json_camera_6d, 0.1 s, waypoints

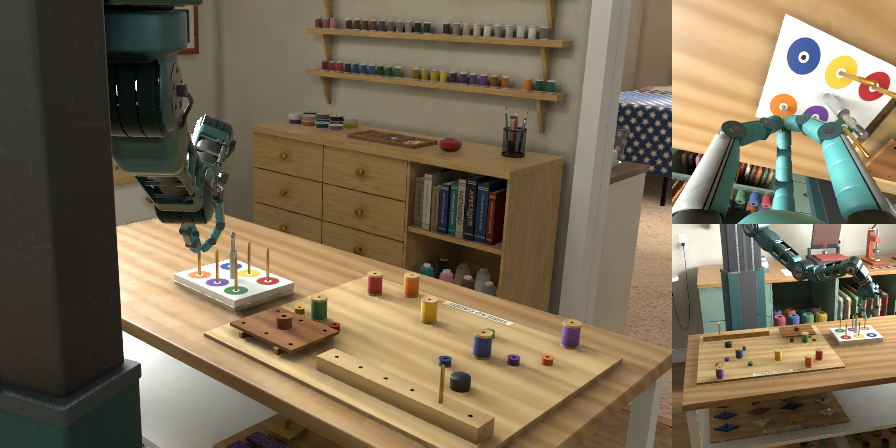R -276 42 1562, -2 96 27, 58 23 -78, 3, tips 0 -10 151, 8 5 152, -9 5 151. Base. Camera 1404, 2 -96 -27
{"arm": {"position": [-0.276, 0.042, 1.562], "rotation": [0.816, -0.141, 0.561, 0.578, 0.233, -0.782], "gripper": 0.003, "thumb": [0.000, -0.010, 0.151], "index": [0.008, 0.005, 0.152], "middle": [-0.009, 0.005, 0.151]}, "base": [0.000, 0.000, 0.000]}

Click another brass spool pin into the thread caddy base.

{"arm": {"position": [-0.275, 0.013, 1.554], "rotation": [0.824, -0.143, 0.548, 0.566, 0.232, -0.791], "gripper": 0.009, "thumb": [0.000, -0.014, 0.152], "index": [0.012, 0.007, 0.152], "middle": [-0.012, 0.007, 0.152]}, "base": [0.001, 0.000, 0.000]}
